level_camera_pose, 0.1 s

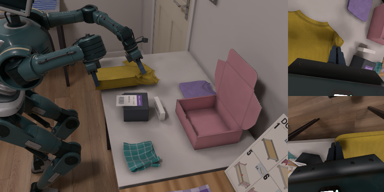R -210 787 1105, 26 94 -20, -22 26 94, 3. L 20 746 1168, 46 86 -22, 22 -35 -91, 4. Base. Camera 830, 2 61 79, 100 -3 0
R448697526526594480478526594003 L505687542546586478522465409004 B500500500

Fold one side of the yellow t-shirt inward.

R447697527527594478478529593002 L505687542547586478524464410000
